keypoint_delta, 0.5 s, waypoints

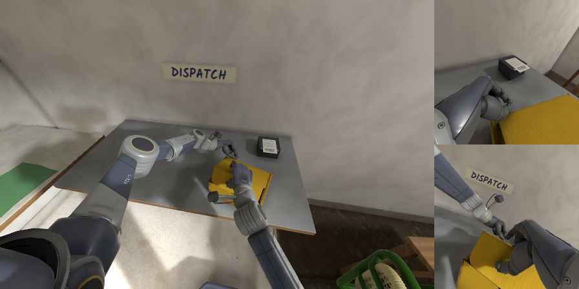R 52 510 385, -23 78 58, 23 -53 81, 37, tips 15 10 124, 15 81 125, 7 44 74, -10 40 65, -21 39 60. L 96 587 552, 60 72 -36, -51 0 -86, 0, tips 15 -40 123, 18 -51 125, 6 -44 68, -10 -41 61, -22 -40 55. Base. Head 10 42. Camera 687, 0 67 74, 100 0 0

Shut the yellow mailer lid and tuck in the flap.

R507503512504493511498507489t498507499i500500500m500500500r499500502l501500499 L500502499t499499499i500499500m500500500r500500501l500500500 B500500500
